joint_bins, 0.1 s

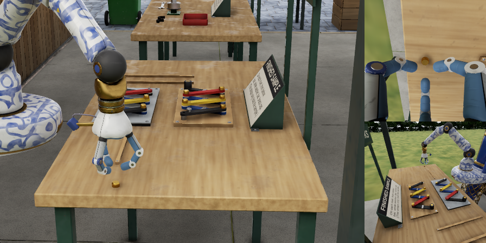R joints 41 42 -2 85 2 52 -107, 451 -361 903, 0 0 -100, 44 90 0, 32, tips 0 -24 132, 21 12 133, -21 12 133. Torso joints 538. Base. Camera 666 -1667 1491, -4 94 -34, 100 4 0

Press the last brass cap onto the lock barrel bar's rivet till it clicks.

128 132 128 127 128 126 129 57 128 128 128 128 128 128 128 128 128 128 128 128 128
